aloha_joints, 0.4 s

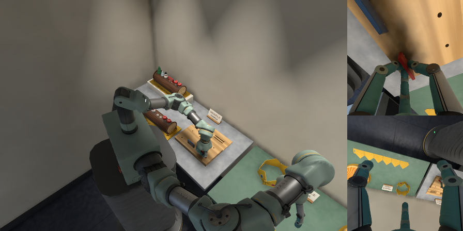R joints -10 125 19 86 -97 120 56, 387 -506 467, 0 0 -100, 0 100 0, 142, tips 0 -82 147, 71 41 147, -71 41 147. L joints 68 11 -90 96 -146 107 67, 434 -19 54, 0 0 -100, 96 26 0, 3, tips 0 13 146, 6 -5 145, -6 -5 145. Torso joints 481. Base. Camera -54 -579 1193, 30 61 -73, 89 -45 -1
[1.192, 0.196, -1.570, 1.679, -2.546, 1.862, 1.163, 0.02, 0.000, 0.013, 0.146, 0.006, -0.005, 0.145, -0.006, -0.005, 0.145, -0.181, 2.177, 0.324, 1.495, -1.696, 2.097, 0.977, 1.00, 0.000, -0.082, 0.147, 0.071, 0.041, 0.147, -0.071, 0.041, 0.147, 0.481, 0.000, 0.000, 0.000]

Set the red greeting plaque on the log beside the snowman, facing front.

[1.270, 0.224, -1.542, 1.764, -2.498, 1.931, 1.173, 0.00, 0.000, 0.002, 0.140, -0.006, 0.004, 0.137, 0.006, 0.004, 0.137, -0.180, 2.176, 0.324, 1.495, -1.696, 2.097, 0.977, 1.00, 0.000, -0.082, 0.147, 0.071, 0.041, 0.147, -0.071, 0.041, 0.147, 0.481, 0.000, 0.000, 0.000]
